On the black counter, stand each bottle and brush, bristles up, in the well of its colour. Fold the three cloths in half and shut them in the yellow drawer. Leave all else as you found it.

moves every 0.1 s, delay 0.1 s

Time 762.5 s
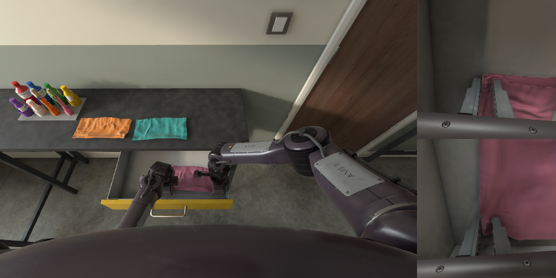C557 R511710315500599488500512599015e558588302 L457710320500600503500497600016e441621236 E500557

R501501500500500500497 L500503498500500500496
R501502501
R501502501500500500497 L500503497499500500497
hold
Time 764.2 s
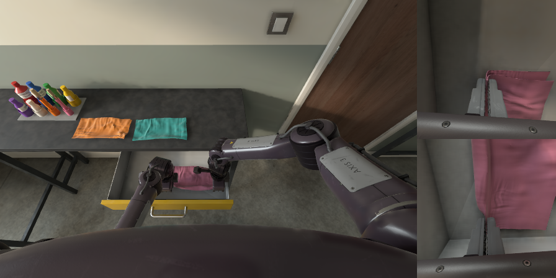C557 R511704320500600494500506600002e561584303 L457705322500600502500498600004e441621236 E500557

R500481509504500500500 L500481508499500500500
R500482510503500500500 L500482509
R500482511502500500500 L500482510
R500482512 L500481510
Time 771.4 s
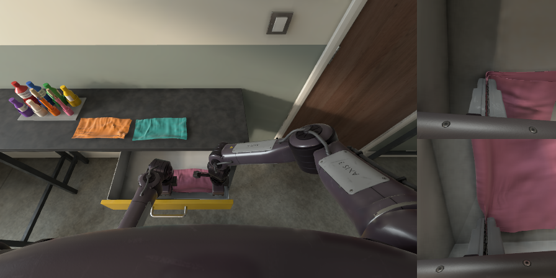C557 R511708316500600493500507600002e561586302 L457708316500600494500506600002e443621235 E500557

hold
hold
hold
hold
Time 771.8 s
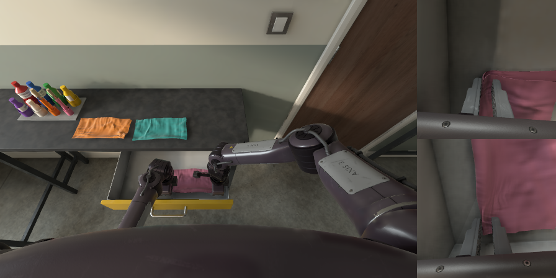C557 R511708316500600493500507600014e561586302 L457708316500600493500507600014e443621235 E500557

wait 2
R501498497498500500500 L500498497498500500500
R501496494495500500500 L500496494495500500500
R500494492493500500500 L500495492493500500500
R500493491492500500503 L500493491492500500503
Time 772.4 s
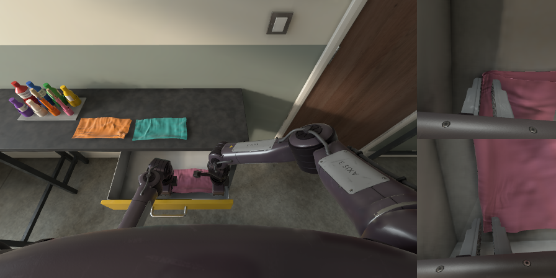C557 R511707315500599490500510599014e561586302 L457707315500599490500510599014e444621236 E500557

R500489494 L500488494
R500484498501500500505e506489506 L500484498501500500505
R501482501504500500500 L500482501504500500500
R501481504505500500500 L501481504504500500505
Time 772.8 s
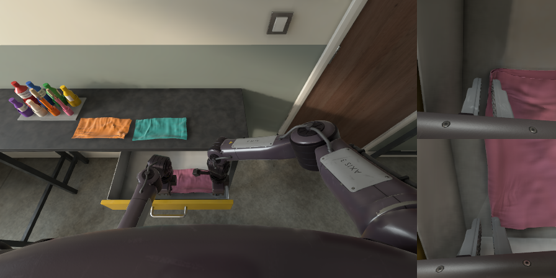C557 R510703312500599484500516599019e562584303 L457703312500599484500516599016e445621235 E500557

R500479510505500500500 L501479510504500500500
R500476516504500500503 L500476516505500500500
R500474523504500500500 L500474523505500500500
R501473528504500500500 L500473528504500500500
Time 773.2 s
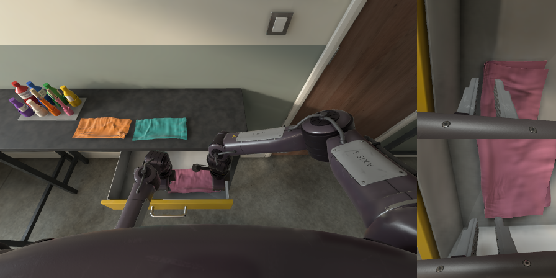C557 R511695316500600490500510600022e566578306 L457695316500599490500510599021e444621234 E500557

R500472529504500500500 L500472530504500500500
R500471529505500500500 L500471529505500500503
R501471529505500500500e500480507 L501471529505500500500
R500472529504500500503 L501472529504500501504
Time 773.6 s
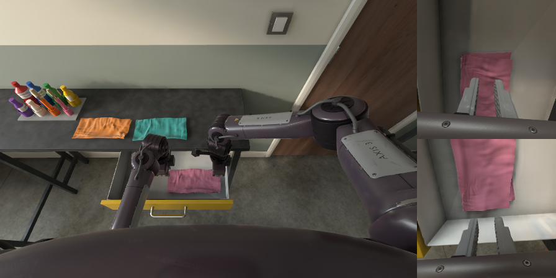C557 R511682330500600498500502600022e568570309 L457682330500600498500502600021e445621241 E500557

R500472529504500500500 L500472529504500501500
R500473528504500500500 L499473528504500500500
R501478523504500500500 L500478522504500500500
R500484515 L501484515503500500500
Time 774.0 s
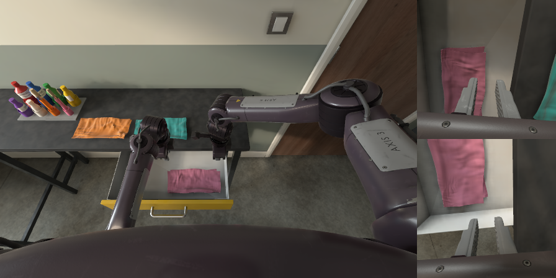C557 R511669343500600504500496600023e568562311 L457669343500600504500496600025e446620251 E500557

R501492506501500500500 L500492507
L500497501
hold
hold
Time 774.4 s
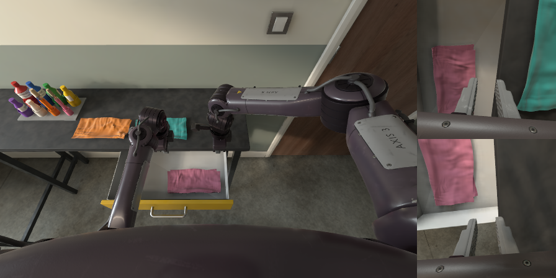C557 R511665347500600506500494600025e568560311 L457665347500600506500494600025e446620254 E500557

hold
R500499499
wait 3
B500501500
B500506500
B500517500
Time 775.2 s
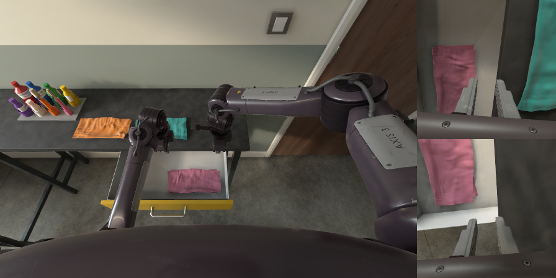C557 R511665347500600506500494600025e568560311 L457665347500600506500494600025e446620254 E500557

B500529500
B500540501
B500548501
B500554501
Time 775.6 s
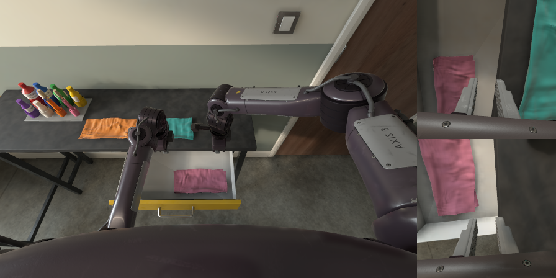C557 R509665347499600506500494600025e562560312 L455665347499600506500494600025e441620254 E500557

B500557500
B500557500
B500554500
B500549501
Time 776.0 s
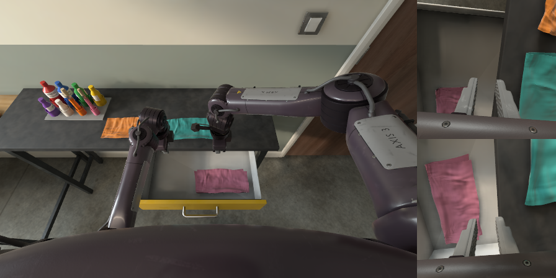C557 R511665347500600506500494600025e568560311 L457665347500600506500494600025e447620254 E500557

B500542501
B500533501
B500522500
B500511500
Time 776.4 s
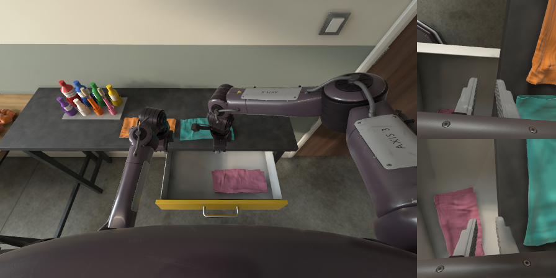C557 R512665347500600506500494600025e570560311 L458666347500600506500494600025e448620254 E500557

hold
hold
hold
hold
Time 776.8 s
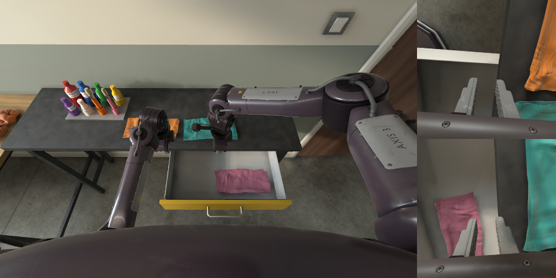C557 R511665347500600506500494600025e568560311 L457665347500600506500494600025e446620254 E500557

hold
hold
hold
hold
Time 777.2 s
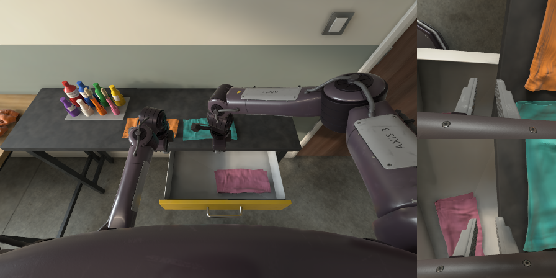C557 R511665347500600506500494600025e568560311 L457665347500600506500494600025e447620254 E500557

R509501506 L508500506
R518502514 L517502514
R529504524 L527504524
R536506530 L532506530
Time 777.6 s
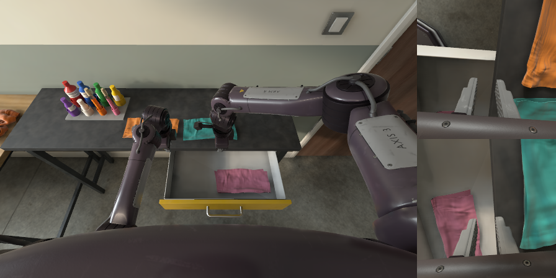C557 R513666349500600506500494600025e569560312 L459666350500600506500494600025e447619258 E500557

R537508531 L532507529
R533509527 L527509524
R520509516 L516510514
R507510506 L505510505
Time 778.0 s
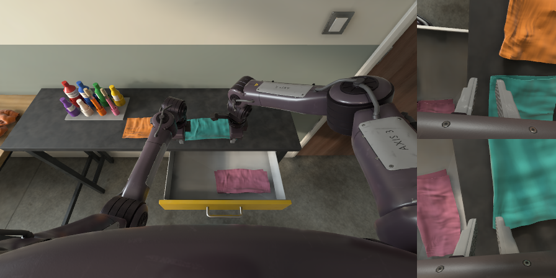C557 R529670363500600506500494600025e571562310 L473670362500600506500494600025e450613271 E500557

R500511500 L499510500
R499511499 L499510499
R499509499 L499509500
R500506500 L500506500
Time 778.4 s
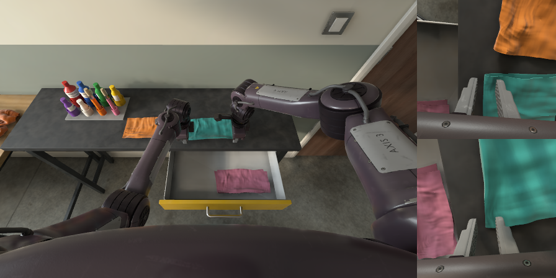C557 R531674366500600506500494600025e568565310 L475674364500600506500494600025e451612273 E500557

hold
L500501499500501500500
hold
hold
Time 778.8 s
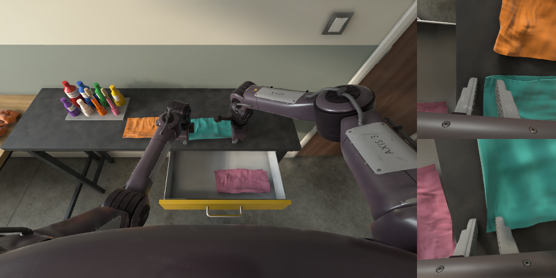C557 R531676366500600506500494600025e567566310 L475676365500600507501493600025e451612274 E500557

R501501499500501500497 L500501499500500500497
R501501499500501500494 L500501500500500500494
R501501500
R501501500500500500492 L500501500500500500494
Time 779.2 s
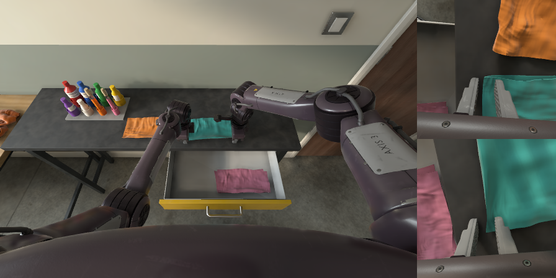C557 R531676367500600507501493600019e567566310 L475676366500600507501493600019e451612274 E500557

hold
R501501498500500500497 L499501499499500500497
hold
R501502498499500500497 L500501500500500500496
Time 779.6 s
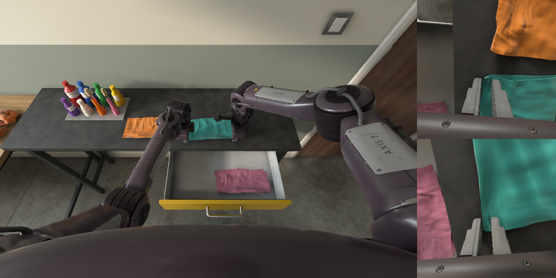C557 R531676367499600507501493600013e567566310 L475676366500600506501494600014e451612275 E500557

R500502499
R500502499500500499497 L499501501500500500497
hold
R501502500500500500495 L500502501
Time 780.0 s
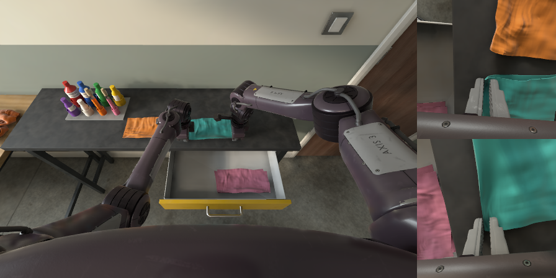C557 R531676368500600507501493600009e566566311 L475676367500600506501494600008e451611276 E500557

R501502500499500500495 L500502502
hold
hold
R501505499
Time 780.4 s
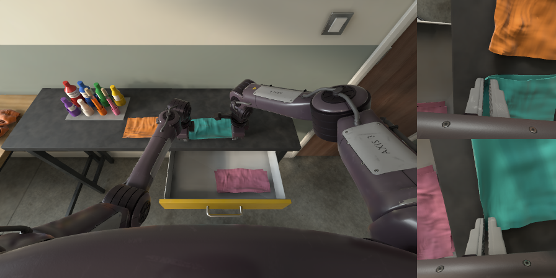C557 R531675368500600506501494600005e566566311 L475676367500600506501494600008e452611277 E500557

hold
hold
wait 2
R501501500 L500499501
R501496500499500500500 L500494502499500500500
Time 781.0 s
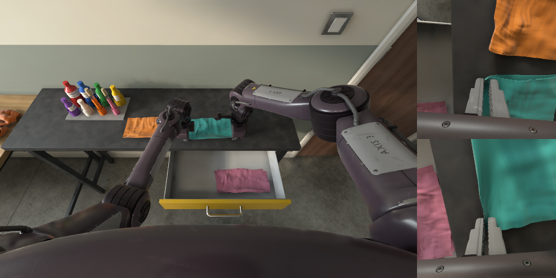C557 R531675369500600506501494600005e565566311 L475676367500600506501494600008e452611277 E500557

R502490501498500500490 L500488502498500500495
R502484500497500500500 L500481502498500500500
R501478500498500500500 L500478500498500500500
R500478498498500500500 L500478499498500500500
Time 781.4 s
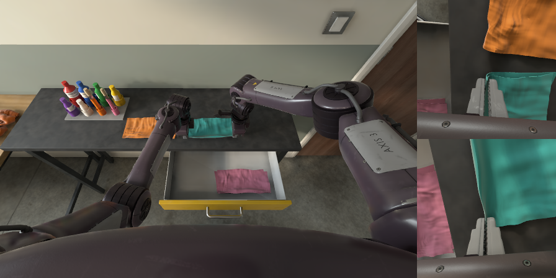C557 R531671368500600503501497600002e565564310 L475671367500600504501496600003e452610276 E500557

R499479498498500500500e494488503 L499479499498500500500
R499479499498500500500 L499479500498500500500
R499477498 L499478500
R499477497 L498477499
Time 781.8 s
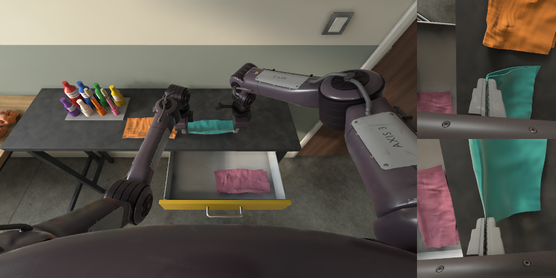C557 R531663369500600501501499600002e566558312 L475663368500600501501499600002e453609279 E500557

R499476496 L498476498
R499475495 L499476496
R498477493 L498477495
R497478491 L497479492
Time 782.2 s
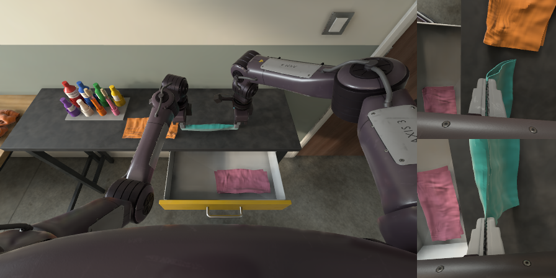C557 R530652368500600500501500600002e570552312 L474652367500600501501500600002e454609279 E500557

R495483486 L495483487
R495488481 L494487482
R493493477 L493493479
R493497476 L492498477
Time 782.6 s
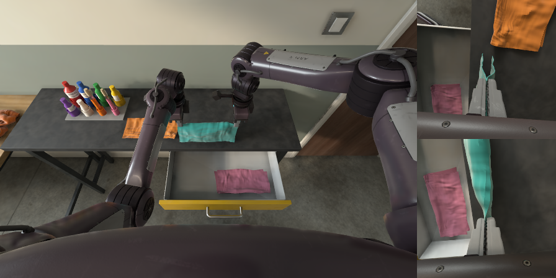C557 R529645362500600500501500600002e575548311 L472645363500600500501500600002e454611275 E500557

R493501476 L492501476
R493502477e503498500 L492502477
R493501477e503500500 L492502477
R493500477e504502499 L492501478
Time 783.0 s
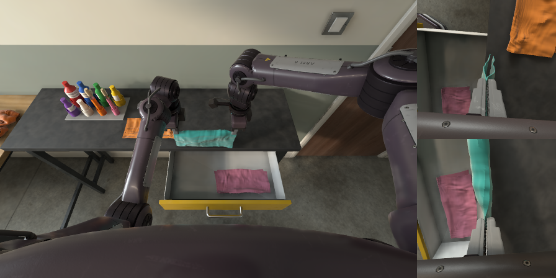C557 R526645354500600500501500600002e579548310 L469645354500600501501499600002e453615267 E500557

R494501481 L494500482
R496501487 L496500487
R498500493
L500500498
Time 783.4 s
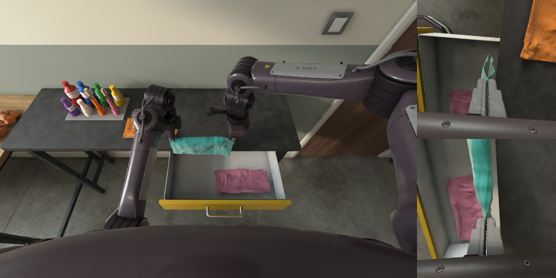C557 R523645345500600500501500600002e581548310 L466645346500600501501499600002e452618260 E500557

hold
hold
hold
hold
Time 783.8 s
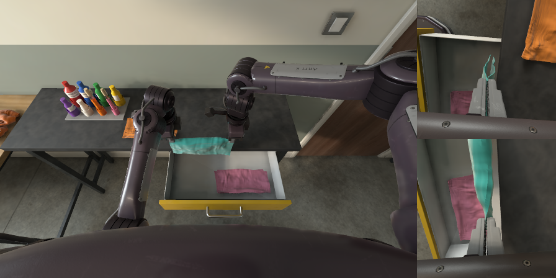C557 R523645345500600500501500600002e582548309 L466645345500600500501500600002e452618260 E500557

hold
R500500498
hold
hold
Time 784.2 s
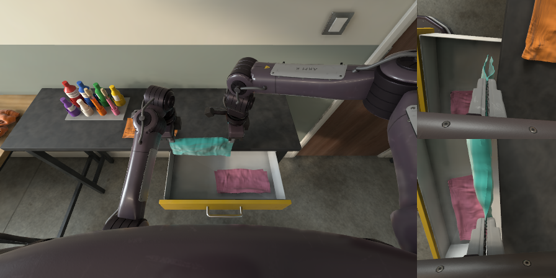C557 R523645345500600500501500600002e582548309 L466645345500600500501500600002e452618260 E500557

R499499499
hold
hold
hold
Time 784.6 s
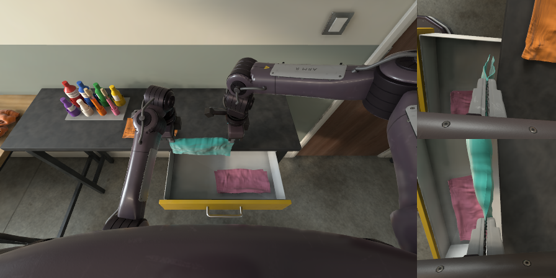C557 R523645345500600500501500600002e581548309 L466645345500600500501500600002e452618260 E500557

hold
hold
hold
hold
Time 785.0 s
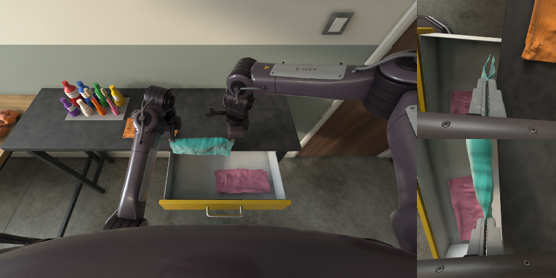C557 R523645345500600500501500600002e581548309 L466645345500600500501500600002e452618260 E500557

R500505499 L499505499
R500511499 L499512499
R500518499 L500519500
R500523500 L500523500
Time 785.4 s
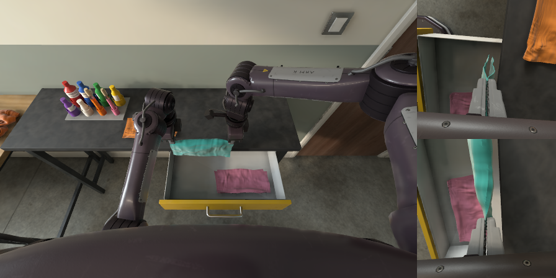C557 R523649345500600500501500600002e581550310 L466649346500600500501500600002e452618259 E500557

R500526500 L500525500
R500526500 L499526500
R500525500 L499526500
R499525500 L500525500
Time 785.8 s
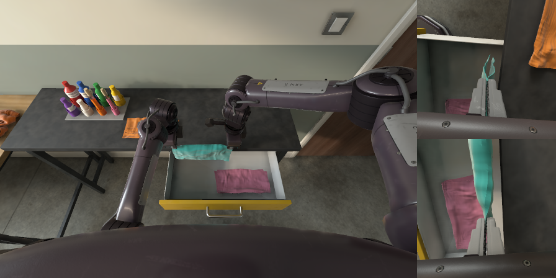C557 R523660345500600500501500600002e578556310 L466660346500600500501500600002e450618258 E500557

R500525500 L500525500
R500525500 L500525500
R500525500e488514500 L500525500
R500525499e487512500 L500525500
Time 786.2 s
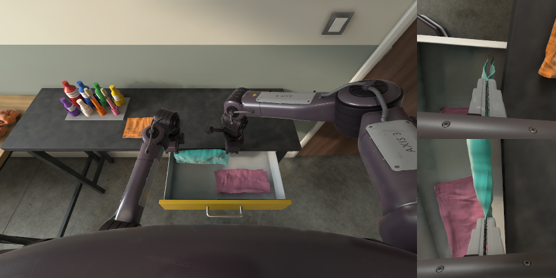C557 R523672346500600500501500600002e575562309 L466672346500600500501500600002e448619257 E500557

R500523498 L499523498
R500520496 L500520496
R500516493 L500516492
R500512490 L500512490
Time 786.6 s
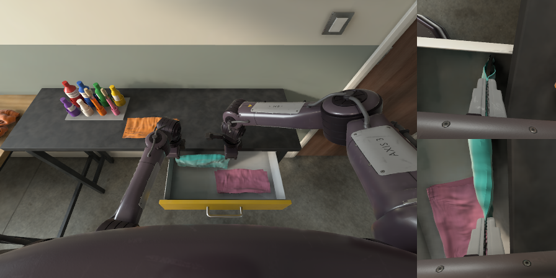C557 R523682345500600500501500600002e571568309 L466682346500600500501500600002e447619257 E500557

R500510488 L500510489
R500510488 L500510488
R500511488 L500510488
R500511486 L500510487
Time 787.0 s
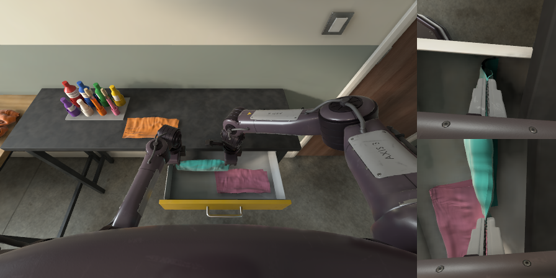C557 R523687341500600500501500600002e571571308 L466687341500600500501500600002e446620254 E500557

R500510485 L500511485
R500509485 L500510485
R501509485 L500509485
R501509485 L500509485
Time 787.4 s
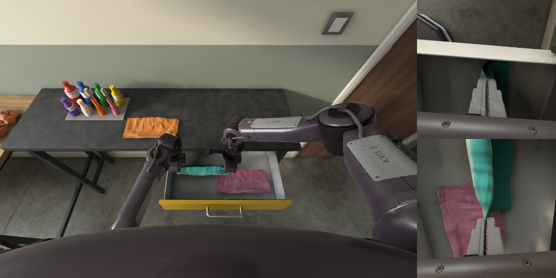C557 R523692335500600500501500600002e572574306 L466692335500600500501500600002e445620249 E500557

R500510485 L500510485
R500510485 L499510485
R500510485 L499510485e502501490
R499510485 L500510485e502501491
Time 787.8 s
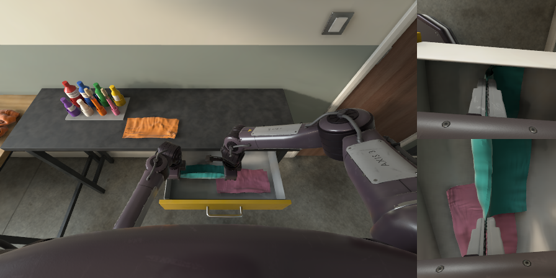C557 R523696329500600500501500600002e574577305 L466696329500600500501500600002e443621244 E500557

R500509486 L501509486499500500500
R500508487499500500500 L499509487
R500508488498500500500e495504499 L500509488498500500500
R500508489498500500500 L500508488498500500500
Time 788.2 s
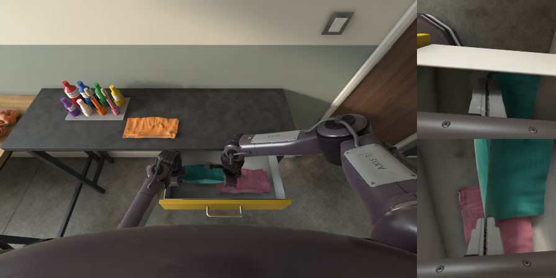C557 R523701323500600499501501600002e574580304 L466701324500600499501501600002e443621240 E500557

R499508489498500500500 L500508489498500500500
R500508488497500500500 L500508489498500500500
R500508488 L500508489498500500500
R501508490498500500500 L500508489498500500500
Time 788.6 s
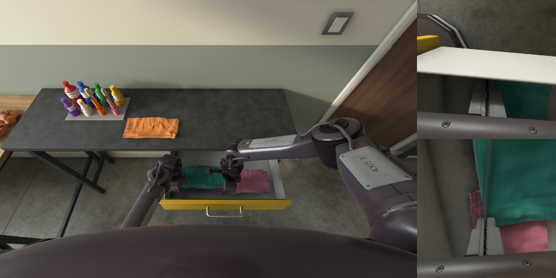C557 R522705318500600495501505600002e572582303 L466705319500600496501504600002e443621238 E500557

R500506492 L500506491498500500500
R500504494499500500500 L500504494
R500502496 L500502496499500500500
L500500498
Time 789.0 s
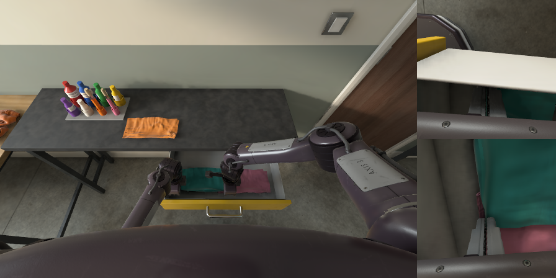C557 R523707315500600493501507600002e572584302 L466707316500600493501507600002e443621238 E500557

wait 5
R500499500
hold
hold
hold
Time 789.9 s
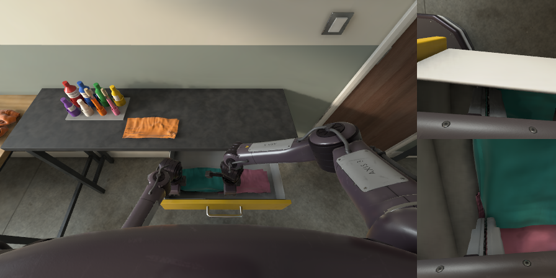C557 R522707316500600493501507600002e571584302 L466707316500600493501507600002e443621238 E500557

R500500499500500500512 L500499499500500500512
hold
R500499499
hold
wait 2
